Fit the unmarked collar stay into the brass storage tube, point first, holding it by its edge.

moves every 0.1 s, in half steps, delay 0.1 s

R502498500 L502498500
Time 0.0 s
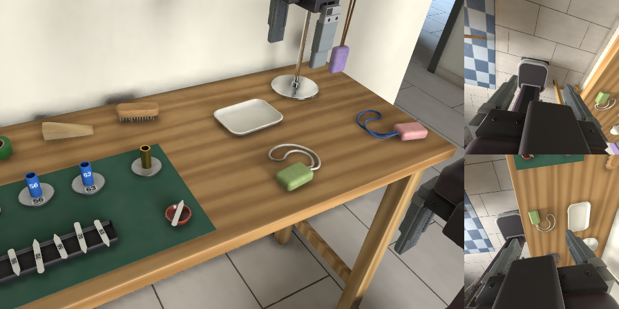C539 R531571409501600500443501582094e569456400 L562587313500600500443500582094e605475313

R493506489500496500500
R480516476502490500497
R463530460502484500500
R446544443502480500494
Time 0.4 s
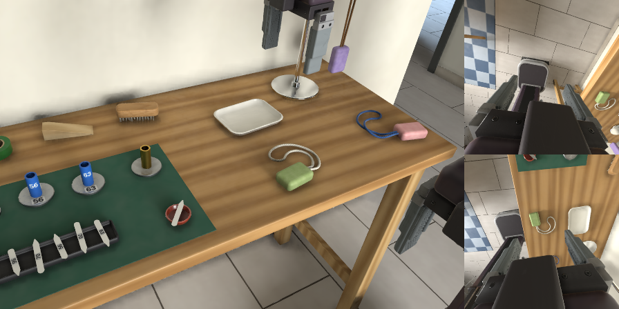C539 R528573406502600501439500579091e567458399 L562587314500600500443500582094e605475313

R439552437502476501500
R438556435504474501492
R441556437504474501500
R441556439504474501490
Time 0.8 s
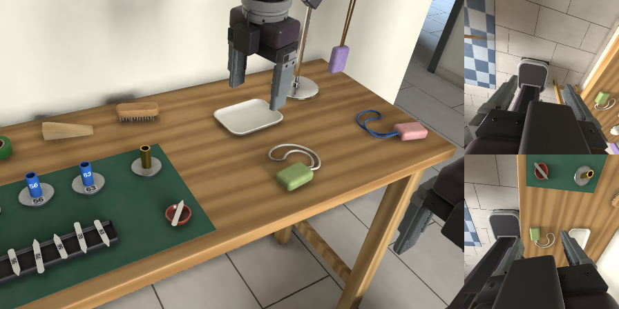C539 R515585393503600504426499567077e555469392 L562587313500600500443500582094e605475313

R442560441504472501500
R443562440504472501488
R444564442504472501500
R444568444505472503487
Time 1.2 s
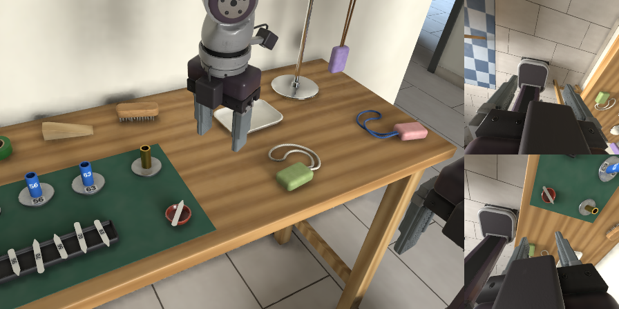C539 R502598380503600508414498551055e545485382 L562587313500600500443500582094e605475313

R447572447507470502500
R450576451507468502493
R456576458507470502500
R464574466507472504500
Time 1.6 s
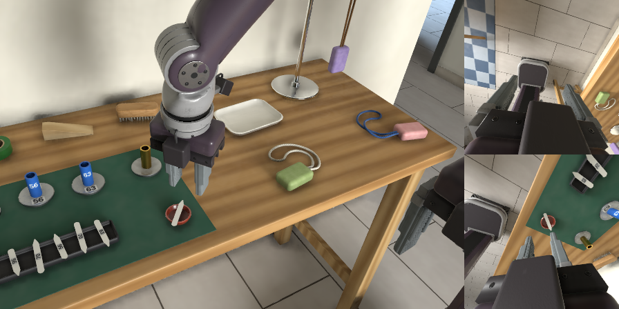C539 R490614370501599514405497531035e539506374 L562587313500600500443500582094e605475313

R475562475505476505500
R486546485505482503500
R494526493503488503500
R500510498
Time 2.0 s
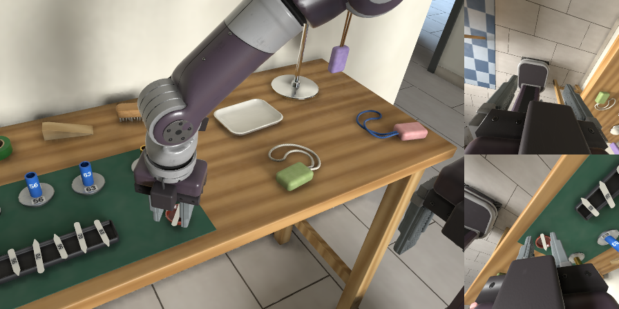C539 R485627365498598518401495516035e539526369 L562587313500600500443500582094e605475313

hold
hold
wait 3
R504494499
hold
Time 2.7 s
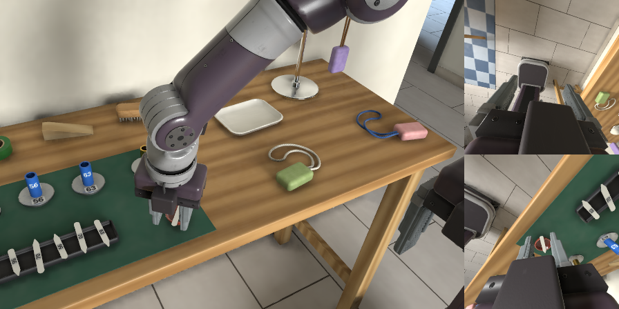C539 R485627365496598518401494514035e539527369 L562587313500600500443500582094e605475313

hold
R504500501500500500484
R503512503
R503524505
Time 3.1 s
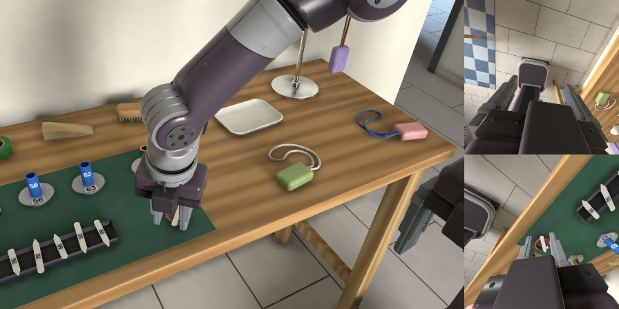C539 R485627365497598518401494514019e539527369 L562587313500600500443500582094e605475313

R505526503500502500500
R504522501
R504514501
R502508500
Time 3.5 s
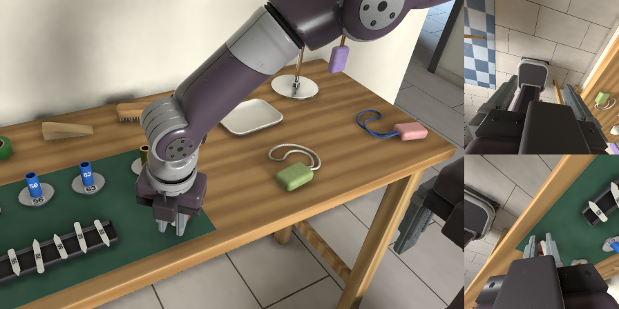C539 R485633366497598518401494515019e540534370 L562587313500600500443500582094e605475313

R502504500
R502502500
hold
hold
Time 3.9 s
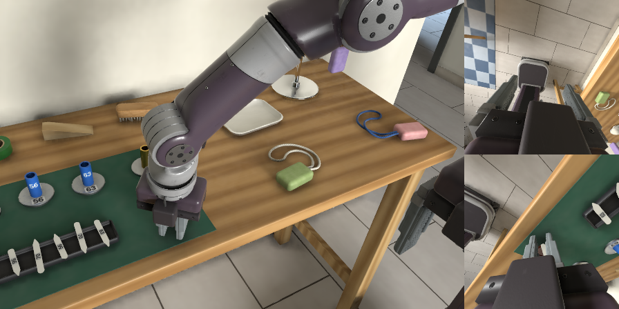C539 R485634366497598518401494515019e540536370 L562587313500600500443500582094e605475313

R504496501500500500488
hold
hold
hold
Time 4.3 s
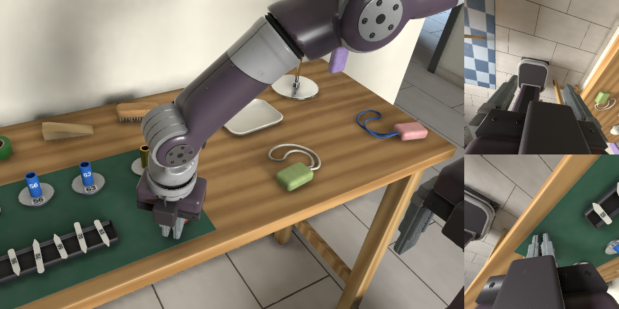C539 R485635366497598518401494515008e540536370 L562587313500600500443500582094e605475313

hold
R504490499
R504480499
R502464500
R502454500
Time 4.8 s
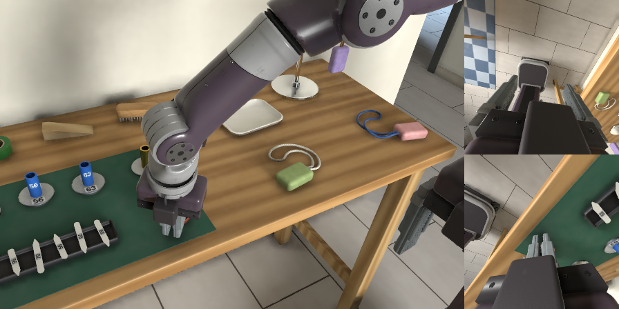C539 R485633366497598518401494515008e540534370 L562587313500600500443500582094e605475313

R504466501
hold
hold
hold
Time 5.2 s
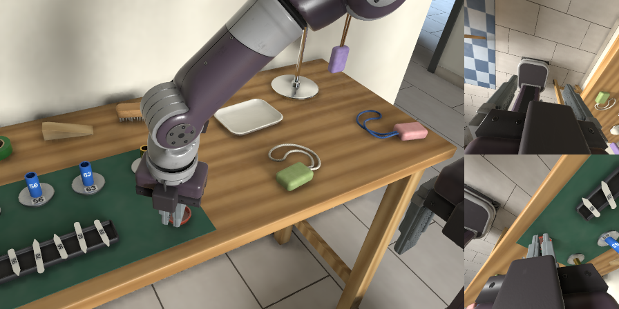C539 R485627366497598518401494515008e539527369 L562587313500600500443500582094e605475313

R496482501497508511500
R489464505491518521500
R481450513483526531500
R472446521480532536500
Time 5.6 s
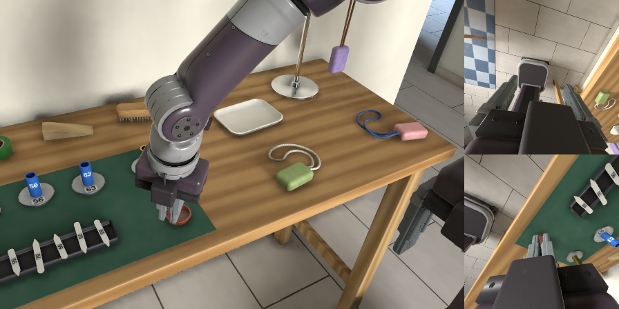C539 R483624366491598515403487522008e539520370 L562587313500600500443500582094e605475313

R468446529476534537500
R466450536474534537500
R464456544474532536500
R464460546472530534500
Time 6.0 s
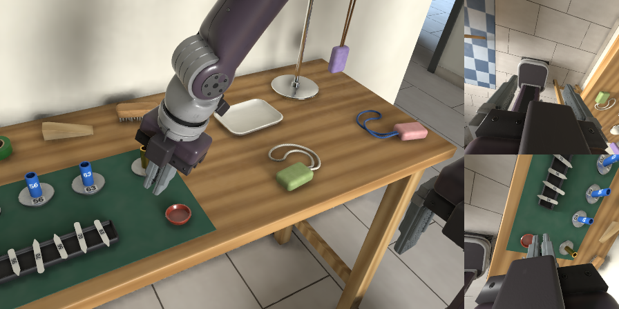C539 R476614372466594505418468548008e540506377 L562587313500600500443500582094e605475313

R467466550470530535500 L504498499
R471468555468530535500
R476474558465530534500e548538550 Le498502500
R478480559465528534500e537540546 Le496502501
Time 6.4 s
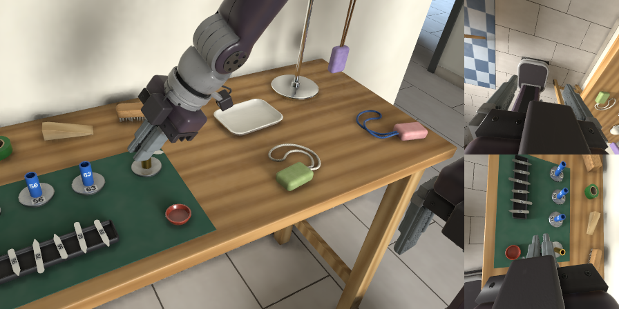C539 R468606383443582495441463572008e547506388 L562587313500600500443500582094e605475313

R480486559463526534500
R482490558463526534500
R491498554461524533500
R498500550459522533500
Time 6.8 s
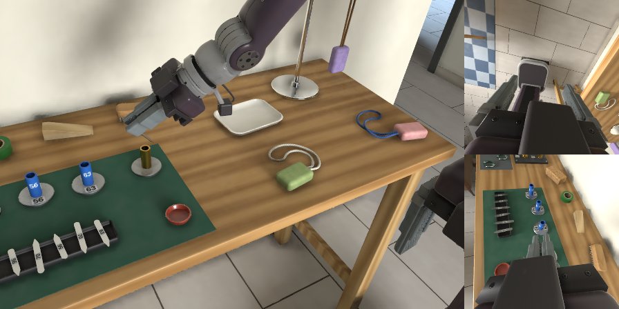C539 R463603395423563489465474590008e552513397 L562587313500600500443500582094e605475313

R505502542462518530500
R508506533468516527500
R509506520476512520500
R509506512483506515500
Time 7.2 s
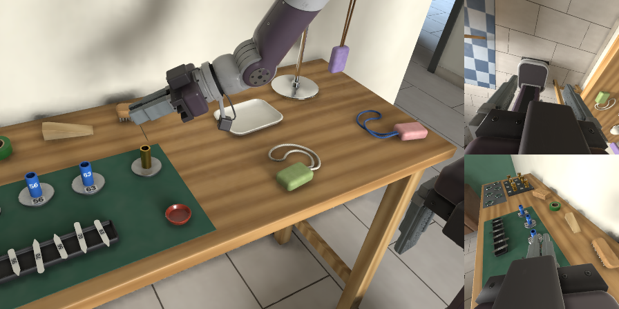C539 R463604405410541486482494598008e554523404 L563587313500600500443500582094e605475313

hold
R504500501497502503500
hold
R504498499
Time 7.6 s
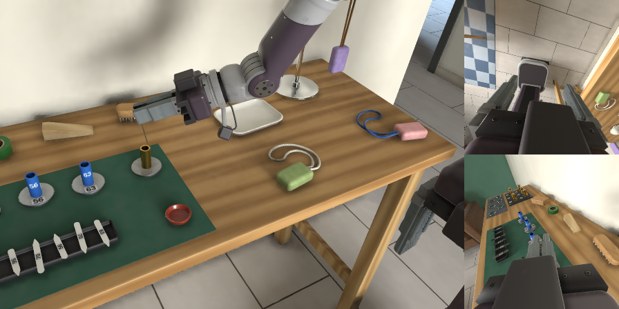C539 R463605406407534486486501599008e554527406 L562587313500600500443500582094e605475313

hold
R498502499
R491508496
R493512498
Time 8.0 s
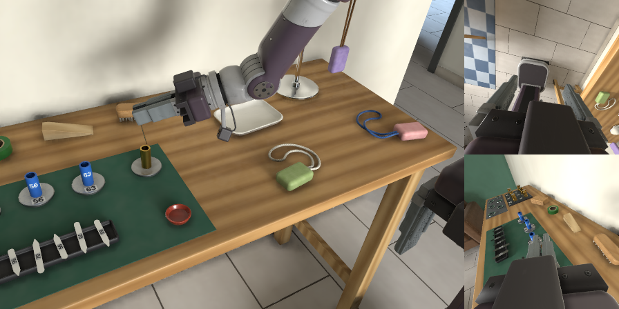C539 R463606406407534486486501599008e554528405 L563587313500600500443500582094e605475313

R502514500502500500500
R506518500
R506522500
R506524500
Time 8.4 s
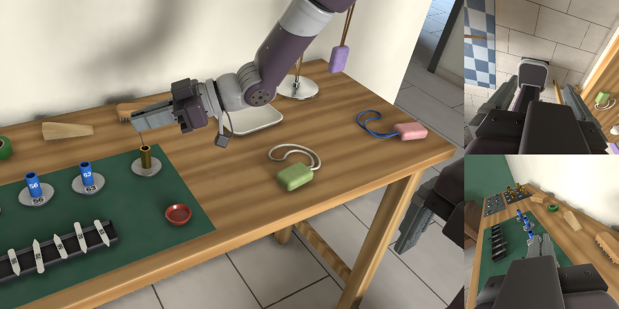C539 R462610406407534487486501599008e554532405 L562587313500600500443500582094e605475313

R506526500
R506526500
R506524500
R506518499
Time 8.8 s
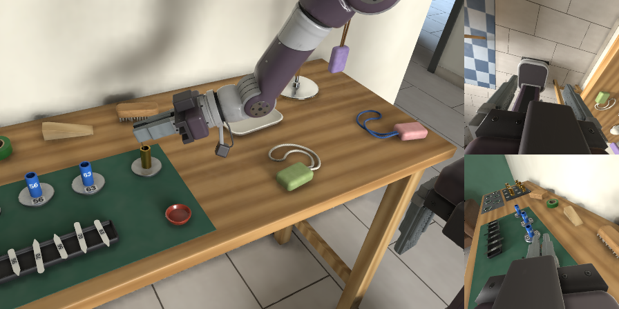C539 R463616406407534487486501599008e554537405 L562587313500600500443500582094e605475313

R506510499
R504502499
hold
hold
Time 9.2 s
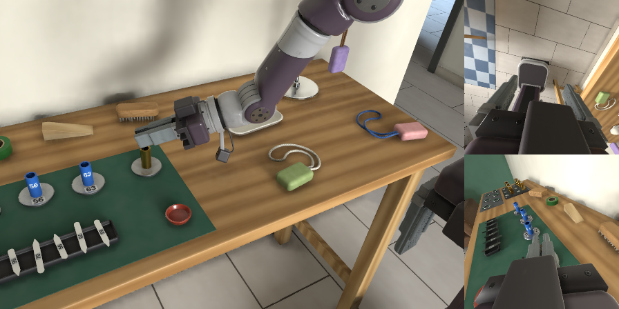C539 R463618406407534487486500599008e554540405 L562587313500600500443500582094e605475313

R502498500500500500520
hold
hold
hold
R508490500500500500514
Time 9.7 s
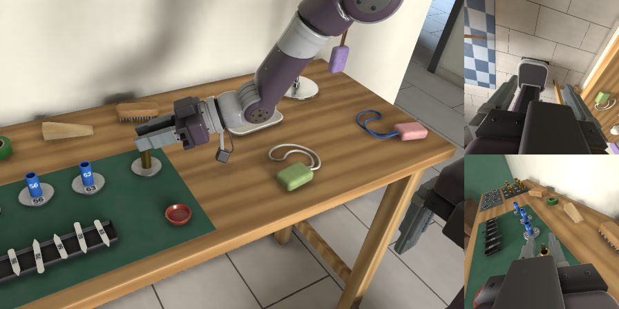C539 R463619406407534487486501599028e554541405 L562587313500600500443500582094e605475313

R519480501
R534464506500500502533
R551440508
R555428507500500500522
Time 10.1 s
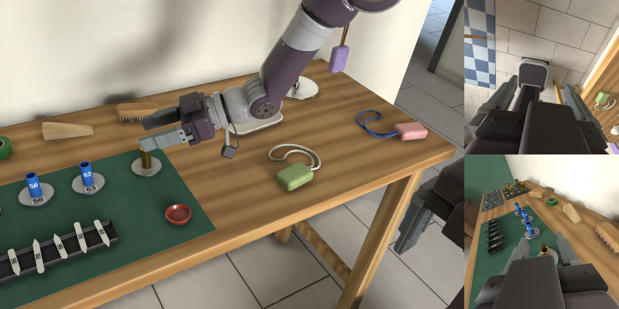C539 R467615407407534487486500599071e555535406 L562587313500600500443500582094e605475313

R547430507
R532448504
R515472500499498502500
hold
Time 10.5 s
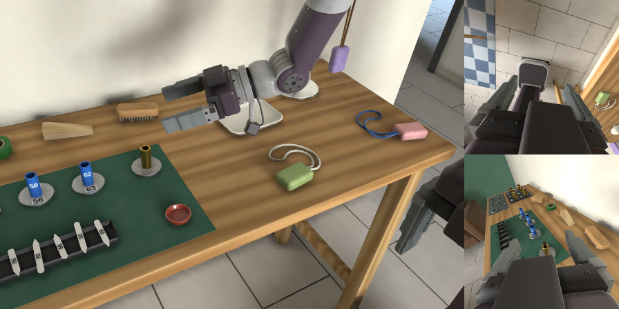C539 R477602408407535487486500599093e559520407 L563587313500600500443500582094e605475313

hold
hold
hold
hold
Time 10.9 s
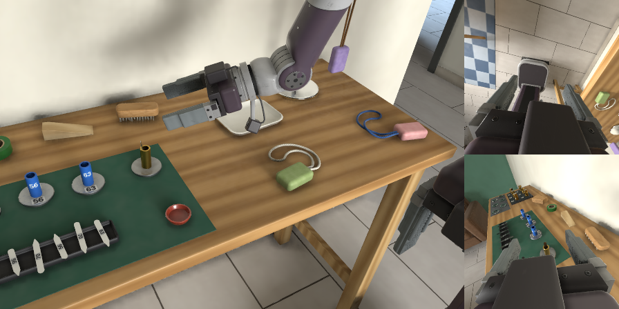C539 R477601408407534486486501599093e559519408 L562587313500600500443500582094e605475313

hold
hold
hold
hold
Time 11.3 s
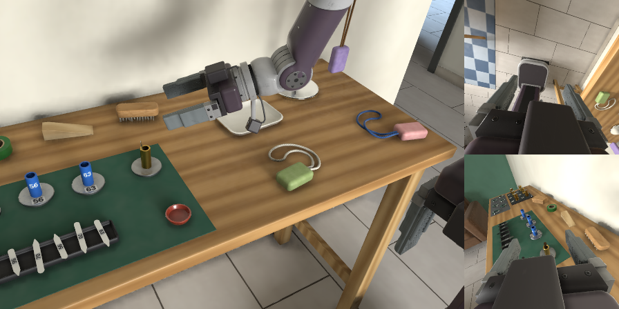C539 R477601408407534486486501599093e559519408 L563587313500600500443500582094e605475313

hold
hold
hold
hold
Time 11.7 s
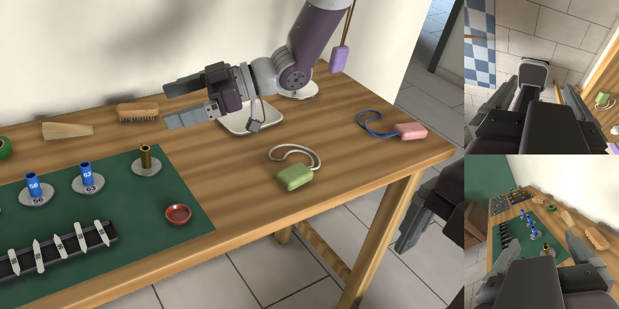C539 R477601408407534486486501599093e559519408 L562587313500600500443500582094e605475313

done
